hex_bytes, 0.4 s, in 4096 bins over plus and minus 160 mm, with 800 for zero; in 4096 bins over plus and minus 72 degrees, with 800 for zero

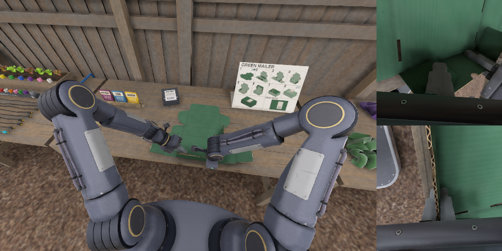R 115 680 328, 4 98 21, 15 -22 96, 3. L -19 653 364, 70 71 -11, 70 -71 -11, 0. Base. Head 8 50. Camera 701, 0 77 64, 100 0 0

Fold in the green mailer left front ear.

800800800800800800FFF8457E17C8800800800FEC800800800800800
